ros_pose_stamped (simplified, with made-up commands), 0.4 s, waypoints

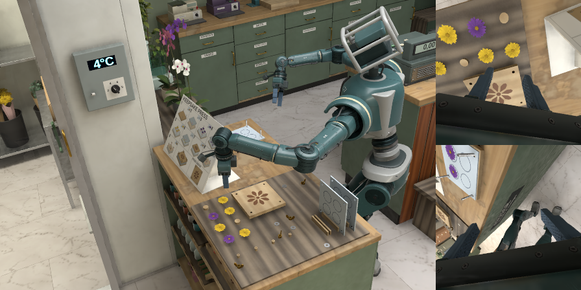R 526 -93 970, -16 55 -82, 19 -80 -57, 110. L 372 609 998, 6 -8 -99, 51 -85 10, 52. Base. Camera -448 1700 2034, 52 -67 -54, -82 -57 -9
right_pose: {position: {x: 0.5255, y: -0.0931, z: 0.9699}, orientation: {x: -0.947, y: -0.115, z: 0.050, w: 0.296}}
right_gripper: {position: 0.1100}
left_pose: {position: {x: 0.3722, y: 0.6093, z: 0.9980}, orientation: {x: 0.962, y: 0.268, z: 0.019, w: 0.049}}
left_gripper: {position: 0.0519}
base: {forward: 0.0000, left: 0.0000, turn_left: 0.000}

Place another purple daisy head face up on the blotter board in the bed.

right_pose: {position: {x: 0.5257, y: -0.0932, z: 0.9698}, orientation: {x: -0.947, y: -0.115, z: 0.050, w: 0.296}}
left_pose: {position: {x: 0.3768, y: 0.7004, z: 0.9227}, orientation: {x: 0.959, y: 0.282, z: -0.003, w: 0.006}}
base: {forward: 0.0000, left: -0.0002, turn_left: 0.000}
